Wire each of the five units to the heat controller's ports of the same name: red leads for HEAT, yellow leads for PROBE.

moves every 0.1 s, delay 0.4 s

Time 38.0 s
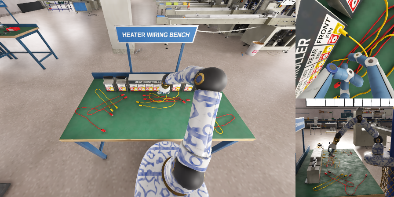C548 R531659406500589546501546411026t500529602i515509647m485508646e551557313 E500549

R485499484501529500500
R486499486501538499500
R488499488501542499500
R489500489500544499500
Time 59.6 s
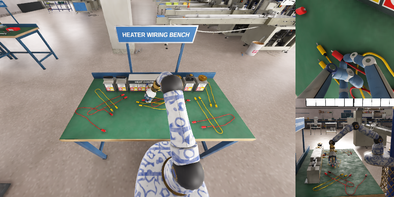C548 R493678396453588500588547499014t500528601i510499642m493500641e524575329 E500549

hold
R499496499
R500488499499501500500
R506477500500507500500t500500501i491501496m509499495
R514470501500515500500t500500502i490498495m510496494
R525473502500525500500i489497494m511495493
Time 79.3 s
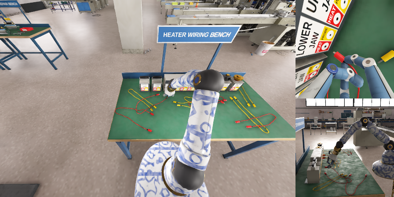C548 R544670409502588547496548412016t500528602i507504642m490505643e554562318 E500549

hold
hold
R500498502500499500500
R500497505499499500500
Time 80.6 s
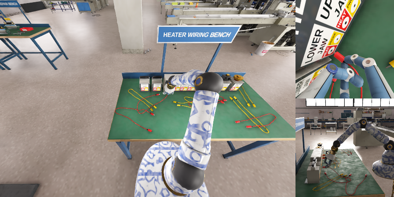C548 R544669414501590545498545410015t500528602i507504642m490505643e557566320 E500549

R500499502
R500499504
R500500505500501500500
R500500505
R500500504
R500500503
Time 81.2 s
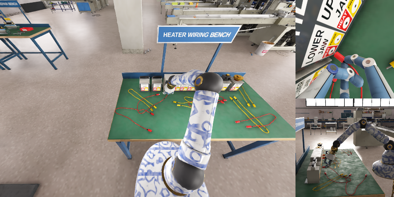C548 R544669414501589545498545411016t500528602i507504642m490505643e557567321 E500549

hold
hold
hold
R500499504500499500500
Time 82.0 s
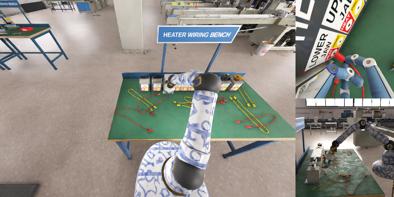C548 R545669416502590544497544410016t500528602i508505643m490506643e558568322 E500549

R500497512501499500500i489492493m511494494
R499498510t500500501
R499497510i489489492m510491494
R500498510t500499499i489490493m510492494
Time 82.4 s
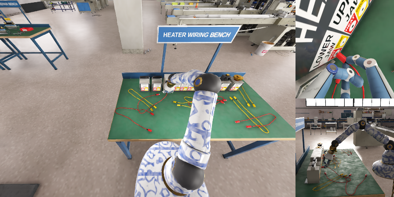C548 R544668419500590545499545410019t500528601i507508643m490509644e558570323 E500549

R500498510
hold
hold
hold
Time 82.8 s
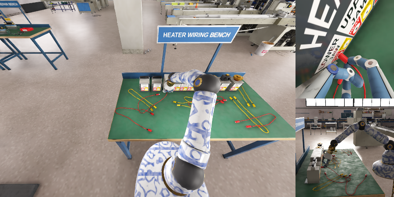C548 R544667420500590544500544410024t500528602i508513644m490514645e559571324 E500549

R499501504
R499502500
R499503497
R500503495
R500503495t500501502
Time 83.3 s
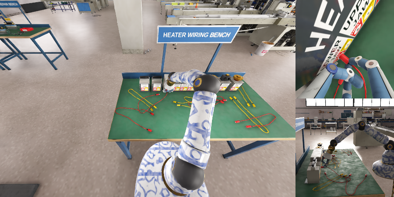C548 R544667421500590544500544410026t500527600i507515644m490516645e559571324 E500549

R500502495i489495494m510496495
R499501496t500500499m510499496
Ri489500495m509501496
hold
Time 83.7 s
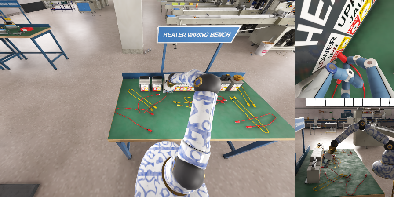C548 R544668418500589545500545411017t500527600i508507643m490508644e558569322 E500549

hold
hold
Ri506503499m494503499
Rt500500501
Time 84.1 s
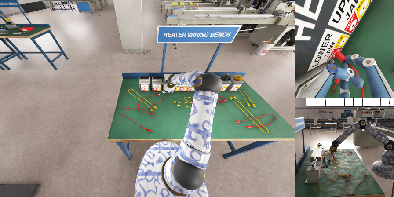C548 R544669417500589545500545411015t500528600i508504643m491505643e558569322 E500549

Rm494503499
Rt500501502i507504500m493504500
R501500500i504503503m497502503
Rt500500499i501501503m501500503
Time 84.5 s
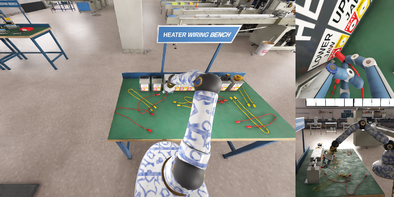C548 R544669417500589545500545411018t500528600i509505642m489506643e558569322 E500549

Rt500499498i497499502m504498502
Rt500499498i498499502m502499502
hold
hold
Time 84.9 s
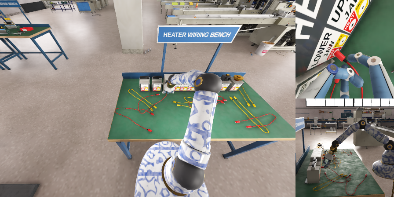C548 R544669417500589545500545411029t500528602i516509643m482510644e558569322 E500549

Ri500500501
Rt500500501
R500499499t500501502m501500500
R500495496
R499491493500501500500t500501502
R494485488500504500500
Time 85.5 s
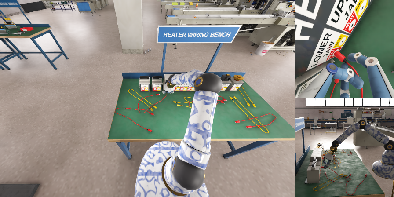C548 R544669417500589545500545411025t500527599i515508646m484509646e558569322 E500549

R486482484500509500500
R474484486500519500500
R465488491501528500500
R460493496501533499500
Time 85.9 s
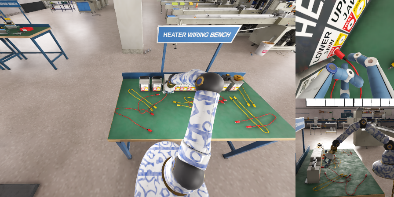C548 R543665414501589545498545411026t500529602i515508646m485509646e557565319 E500549

R460496498501536499500
R461499500501537499500
R461502501501535499500
R463504502501530499500
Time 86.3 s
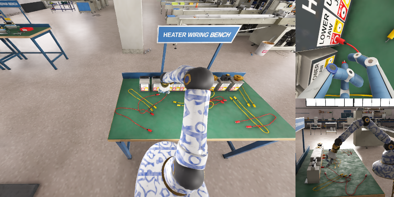C548 R531661410516589543468546417026t500529602i515508646m485509646e538559318 E500549

R468507503501525499500
R480513505501517499500
R490517506500511499500
R500515505500505500500
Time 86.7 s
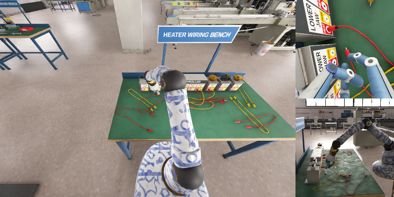C548 R516661409535589530433546442026t500529602i515508646m485509646e519568323 E500549

R503510504
R504504502
hold
hold
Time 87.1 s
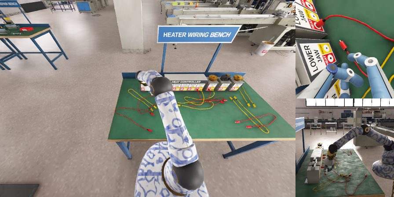C548 R511667411541588523423547456026t500529602i515508646m485509646e513578328 E500549

hold
R503502501500501500500
R507505502500502500500
R511511503500503500500
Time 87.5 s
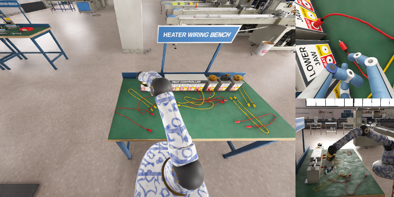C548 R512668412540588523423547456026t500529602i515508646m485509646e513578329 E500549

R512516503500504500500
R509517502500504499500
R504515502
R501512500
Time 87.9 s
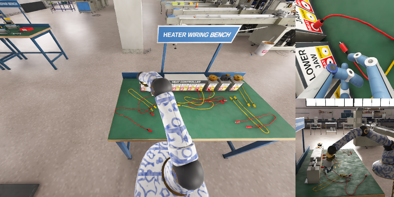C548 R514671413541588522422547458026t500529602i515508646m485509646e514580330 E500549

R501508500
Ri501502501m499502501
Ri502505502m498505502
R501504500i503507503m496508504
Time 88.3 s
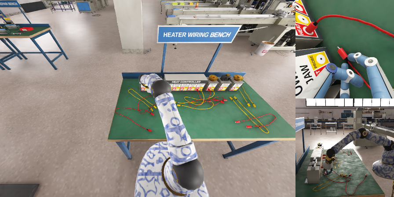C548 R517677413543588521421547461024t500529602i514507646m486507646e514585332 E500549

Ri504510504m496509504
Ri492500500m508500500
Rt500499499i487495493m513494493
Rt500499498
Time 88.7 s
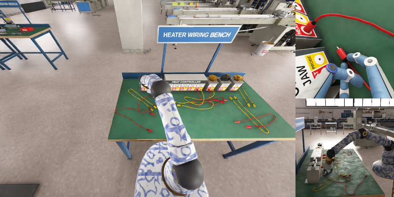C548 R517677414542588521421547461023t500529602i514506646m486506645e514585332 E500549

Ri494498495m507498495
Ri495502498m506501497
Rm507501497
Rt500500501m507500497
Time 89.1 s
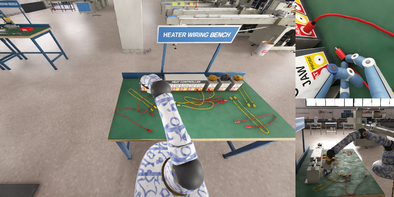C548 R517678413542588521421547461015t500528601i509503644m492503643e514585332 E500549

hold
hold
hold
hold
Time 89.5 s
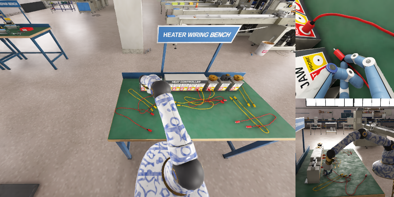C548 R517678413543588521421547461015t500528600i509503643m492503643e514585332 E500549

R500494500
R500486500500499500500
R501477499500491500500
R501473496500482500500
R501473492500471500500
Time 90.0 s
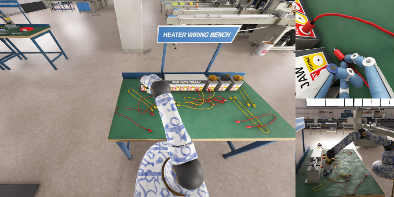C548 R517677413543588521421547461015t500528601i510503644m492504643e514585332 E500549

R501477489500462500500
R501484483499457500500
R500492480499457500500
R499503485499460501500
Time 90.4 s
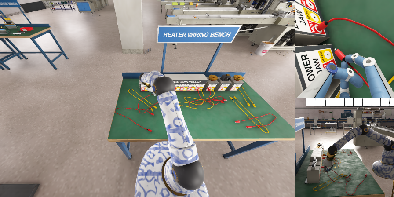C548 R517667412536588531433548443015t500528601i510504644m492504643e518572326 E500549

R499511493500465501500
R500514504500472501500
R501514511499480500500
R502511514499489500500
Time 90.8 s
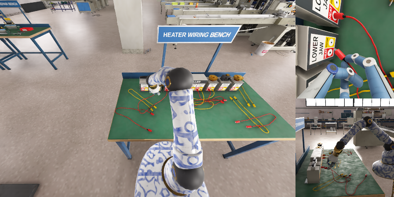C548 R516663406513588547478548415015t500528601i510504644m492504643e530558317 E500549

R501508511
R500504506
R500502502
hold
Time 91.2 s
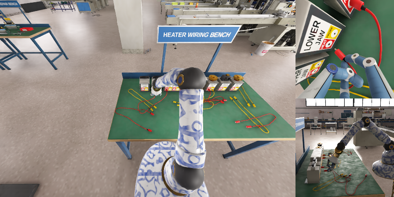C548 R515668409498588548504548412015t500528601i510504644m492504643e539562320 E500549

hold
R499499501502500500500
R499498504503500500500
R498498506504500500500
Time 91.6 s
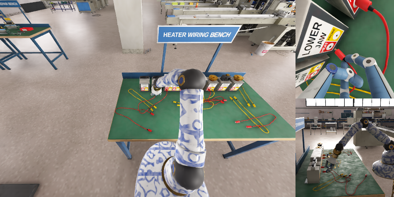C548 R515670411498588548504548412015t500528601i510504644m492504643e540564322 E500549

R500499507505500500500
R500499506
R499499505
R500500504
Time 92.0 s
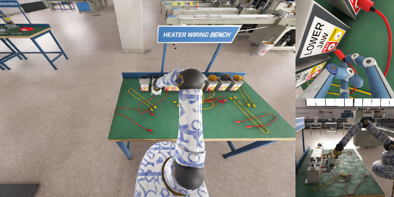C548 R515669412498586551504551414015t500528601i510504644m492504643e538563321 E500549

R500500503
hold
R500500502
hold
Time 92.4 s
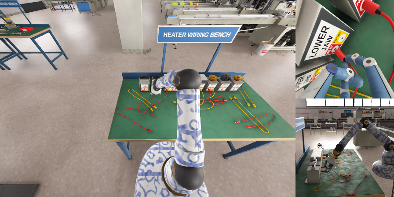C548 R515669414498584554504554416016t500528601i510505644m492505643e536564322 E500549

hold
R501499504500501500500
R501499506500503500500
R502498508501503500500
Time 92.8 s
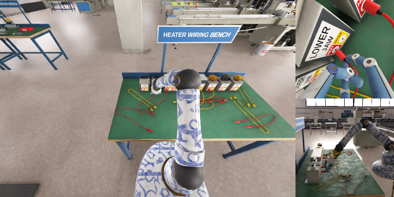C548 R515669415498584554504554416016t500528601i510506644m492505643e537564322 E500549

R501498510501503500500
R501497511
R501497512500502500500
R501498511t500501501
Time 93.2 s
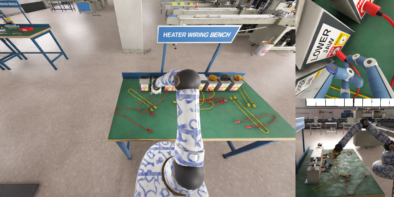C548 R515669416499584554502554416018t500528601i510508645m492506643e536565323 E500549

R501499510i495494497m507492496
R501499510t500500498i495492497
R501500510i494492497m507491496
hold
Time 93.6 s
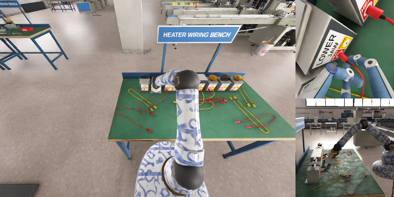C548 R515668419501585553500553415021t500528602i510511645m492511644e537566325 E500549

hold
hold
R501502505
R501503501
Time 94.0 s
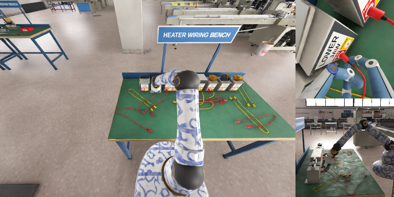C548 R515667420501585553500553415024t500528599i510514645m492514644e537567325 E500549

R501504498
R501504496
R501503495t500500503
R501502495i494498497m508497496
R501501496t500500499i492500496
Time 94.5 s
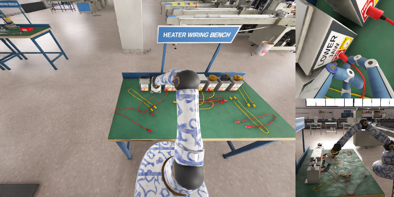C548 R515668418501585553500553415020t500528599i509510645m491509644e537566324 E500549

Ri491500496m509500496
Rm510500495
Ri490499495
Ri506503499m494503499
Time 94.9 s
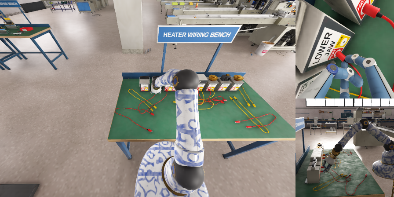C548 R515669416501584554500554416015t500528602i509505644m492504643e535565323 E500549

Rt500500501
R500500499i506504499
Rt500500502i507505501m493504501
Rt500500502i503502502m496503502
Ri501501503m499502503
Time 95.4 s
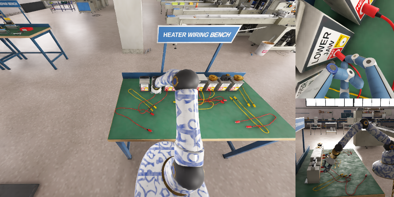C548 R516669416501584554500554416019t500528599i511506643m489505642e535565323 E500549

Rt500500498i498499502m502500502
Ri499499502m502500502
Ri499499501
Rm500500501
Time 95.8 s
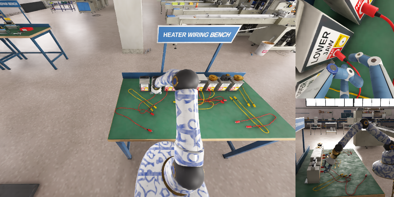C548 R516669416501584554500554416028t500528602i517510644m483509644e535565323 E500549

Rm500500501
Rt500500501
hold
R500499499t500500502
R500495496t500500502
R501490491500501500500t500500502
R503486485500508500500
R506483481500516500500
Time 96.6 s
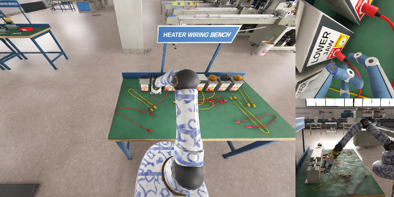C548 R515669416501584554500554416026t500528600i515509646m485509647e535564322 E500549

R509485479500526500500
R513489479500535500500
R515493481500541500500
R514496483499543500500
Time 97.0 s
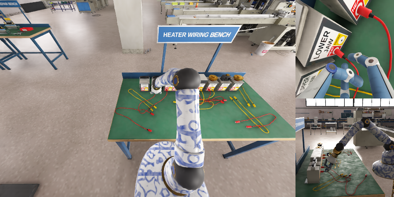C548 R516665412504584554493554416026t500528602i515509646m485509647e531559317 E500549

R514497485499543500500
R514498487500543500500
R513499488500543500500
R513500489499543500500
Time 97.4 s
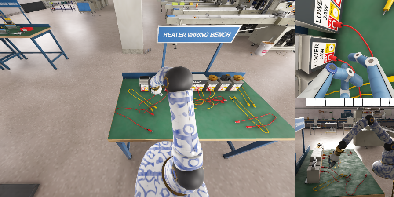C548 R523661403528585545454553429026t500528602i515508646m485509647e521557314 E500549

R513500490499543500500
R513500490500543500500
R513500491500542500500
R514501491500542500500
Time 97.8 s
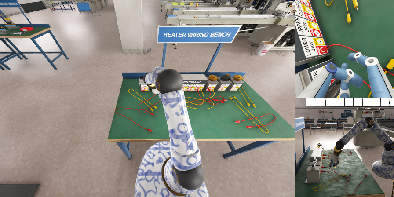C548 R529660397548586520421552468026t500528602i515508646m485509647e517564319 E500549

R515501492501543501500
R516501493501542501500
R516500493501542501500
R517501493500542500500
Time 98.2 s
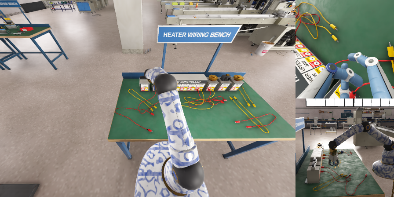C548 R534660392550586488416551519026t500528602i515508646m485509647e517575327 E500549

R517501494500542500500
R518501495501542500500
R519500495501542500500
R519500495501542501500
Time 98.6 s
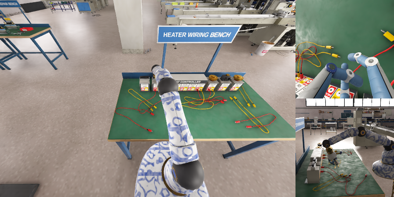C548 R540660388533587463443550565026t500528602i515508646m485509647e525585334 E500549

R520501496501542501500
R521501497501543500500
R521500498501543499500
R521500499501542499500
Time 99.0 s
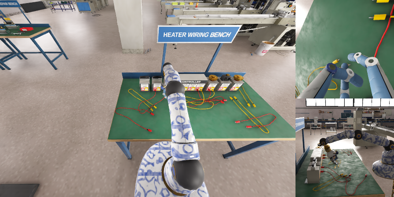C548 R547661386506587451490550586026t500528602i515508646m485509647e538591337 E500549

R522500500502542500500
R523500501502542500500
R524501502501541499500
R524502503501540499500
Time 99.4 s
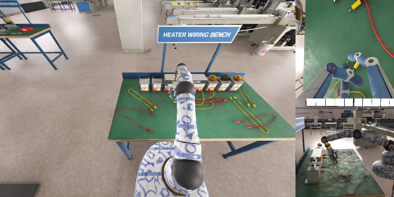C548 R554661385477587457542549577026t500528602i515508646m485509647e550588335 E500549

R523504504501536499500
R521506504501531499500
R513511503501524499500e502492495
R505514502501518500500e498495498
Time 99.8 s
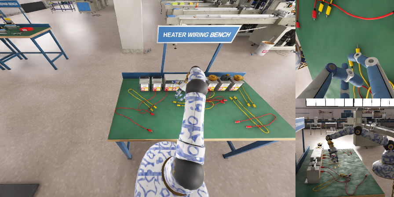C548 R563661387458588478578548540026t500528602i515508646m485509647e558581329 E500549

R498514501500510500500
R495511501
R495506500
hold
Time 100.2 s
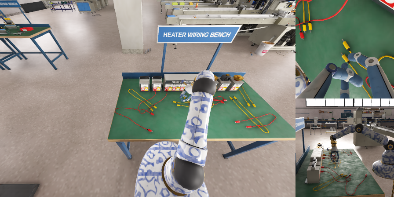C548 R570665389453588497588547505026t500528602i515508646m485509647e560577327 E500549

hold
hold
R498502501
R495505501
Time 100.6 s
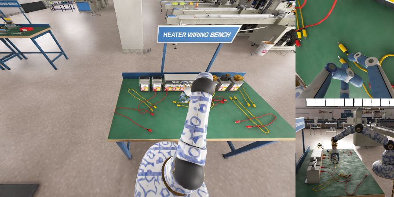C548 R569669389453588500588547499026t500528602i515508646m485509647e559577327 E500549

R492511501501498499500
R491516501501497499500
R493516500
R497515500
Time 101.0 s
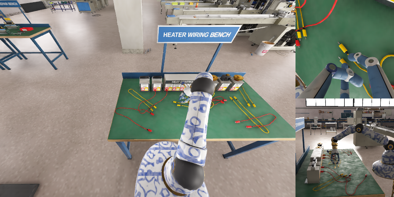C548 R568669389453588500588547500026t500528602i515508646m485509647e559578328 E500549

R499511500
R500507500
R499506500i500502501m496504502
Ri501505503m494507503
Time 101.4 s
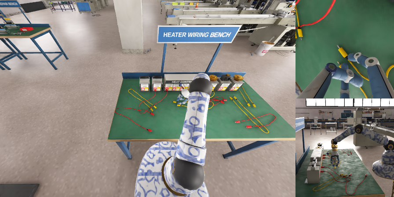C548 R565675389454589499588546502026t500528602i515508646m485509647e558580329 E500549

Ri501507503m492511504
Ri500509503m491513504
Rt500500498i491501500m507501501
Ri487495493m514495493
